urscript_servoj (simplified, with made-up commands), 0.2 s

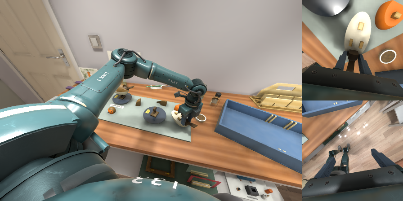R joints -17 119 41 111 -56 98 -142, 354 -325 319, 0 0 -100, 0 -100 0, 110. L joints 100 25 -114 88 -80 71 124, 496 107 63, 0 -1 -100, 91 -43 0, 35. Torso joints 465. Base. Head 36 39. Camera 99 51 490, 63 46 -62, 59 -81 0
right: servoj([-0.2993, 2.0707, 0.7188, 1.9416, -0.9849, 1.7127, -2.4741])
right: rq_move(0)
left: servoj([1.7412, 0.4379, -1.9864, 1.5390, -1.3891, 1.2322, 2.1687])
left: rq_move(175)
set_torso([0.465])
set_base([0.000, 0.000, 0.0000])
set_head([0.6297, 0.6742])

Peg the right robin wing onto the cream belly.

left: servoj([1.7416, 0.4367, -1.9864, 1.5383, -1.3889, 1.2330, 2.1689])
left: rq_move(163)
set_base([0.000, 0.000, -0.0003])
